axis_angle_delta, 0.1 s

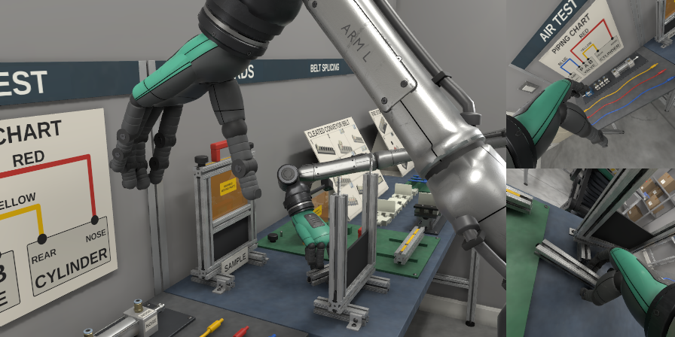R 497 -108 12, 0 0 -100, -90 44 0, 39, tips 15 20 124, 23 73 125, 6 74 125, -10 40 66, -21 39 60. L 381 460 359, 0 0 -100, -100 0 0, 96, tips 15 12 123, 21 -106 124, 4 -106 125, -13 -107 122, -28 -104 102. Base. Camera 105 806 465, 51 -83 -21, -85 -52 -2

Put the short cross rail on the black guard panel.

right position: 0.8 -0.7 -0.1; rotation: 0.00 0.00 -1.00 4.3; gripper: 3.9; thumb: 0.0 0.1 0.0; index: 0.1 0.1 0.0; middle: 0.0 -0.1 0.0; ring: 0.0 0.0 0.0; little: 0.0 0.0 0.0
left position: 0.0 -0.1 0.0
base: 0.0 0.0 0.0
